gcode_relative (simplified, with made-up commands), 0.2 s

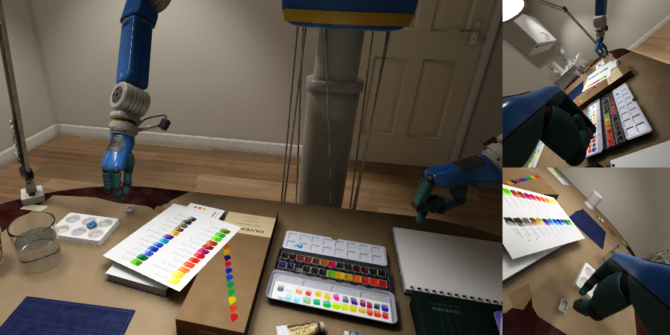R 381 -468 55, 0 -1 -100, 100 -3 0, 2, tips 15 34 124, 16 60 126, 6 43 74. L 458 168 141, 7 -25 -97, -26 93 -26, 0, tips 21 -44 80, 18 -48 125, 7 -44 75. Camera 1055 -31 506, -88 -17 -45, -20 98 3

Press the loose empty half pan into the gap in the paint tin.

T1 G91 G1 X-5.8 Y2.8 Z-2.7 A0.3 B0.1 C1.7 S2.7
T2 G91 G1 X0.0 Y-0.1 Z0.0
